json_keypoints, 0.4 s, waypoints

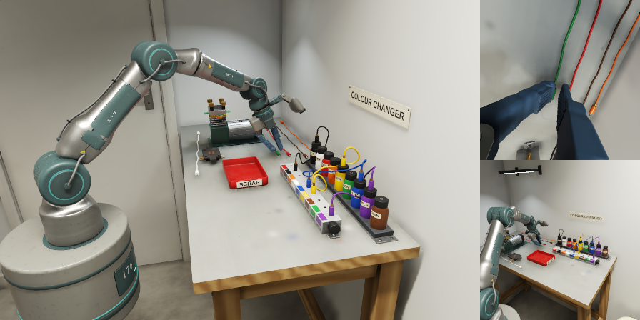R 629 442 29, 36 9 -93, 90 23 37, 11. Base. Camera 577 -801 506, -7 92 -39, 100 6 -4
{"arm": {"points": [585.9, 430.8, 140.6, 615.1, 438.5, 23.5, 642.7, 445.5, 34.9]}, "base": [0.0, 0.0, 0.000]}

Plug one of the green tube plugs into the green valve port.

{"arm": {"points": [587.9, 430.9, 122.0, 617.2, 438.7, 4.8, 645.1, 445.7, 16.4]}, "base": [0.0, -0.2, 0.000]}
